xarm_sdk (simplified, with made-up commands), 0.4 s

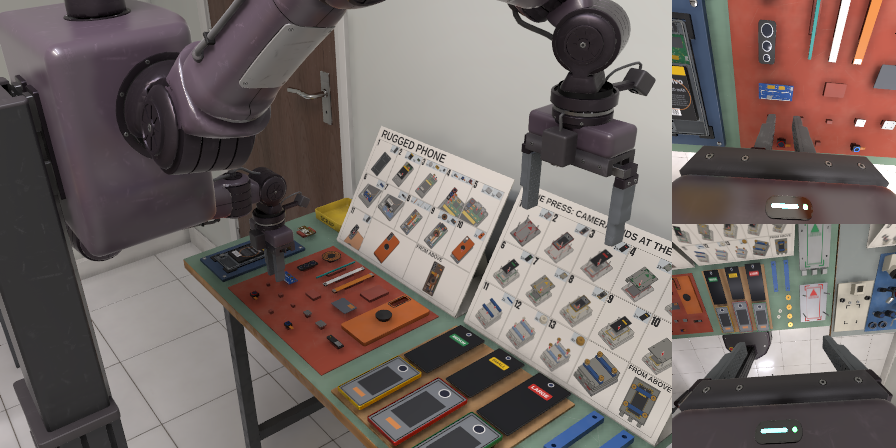R 425 -447 453, 0 0 -100, 0 -100 0, 110. L 390 260 47, 0 0 -100, 0 -100 0, 24. Base. Camera -194 -896 838, 48 74 -47, 82 -57 -6
right.set_servo_cartesian([425.5, -446.7, 452.6, -179.9, 0.2, 0.0])
right.set_gripper_position(850)
left.set_servo_cartesian([390.4, 259.7, 47.1, -179.8, -0.3, -0.1])
left.set_gripper_position(183)
base.move(0.0, 0.0, 0.0)

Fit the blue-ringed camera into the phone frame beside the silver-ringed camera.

right.set_servo_cartesian([425.4, -446.7, 452.5, -179.9, 0.1, 0.0])
left.set_servo_cartesian([354.7, 168.2, 47.0, -180.1, -0.1, -0.3])
base.move(0.0, 0.2, 0.0)
